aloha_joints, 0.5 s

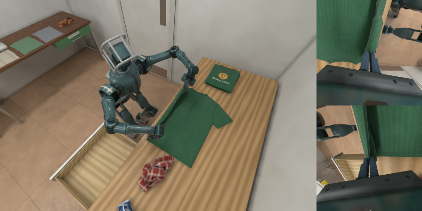R joints 106 40 -110 75 118 -106 -57, 465 -275 877, -44 0 -90, 90 0 -44, 5. L joints 116 36 -106 75 118 -104 -51, 495 225 971, -20 -1 -98, -98 0 20, 5. Torso joints 257. Base. Camera 790 -587 1902, -34 46 -82, 84 55 -4
[2.024, 0.621, -1.855, 1.317, 2.060, -1.810, -0.892, 0.05, 1.843, 0.700, -1.928, 1.302, 2.058, -1.845, -1.001, 0.05, 0.257, 0.000, 0.000, 0.000]

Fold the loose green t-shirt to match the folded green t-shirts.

[1.942, 0.521, -1.857, 1.110, 1.984, -1.755, -1.008, 0.06, 1.786, 0.609, -1.929, 1.118, 2.073, -1.911, -1.085, 0.06, 0.257, 0.000, 0.000, 0.000]
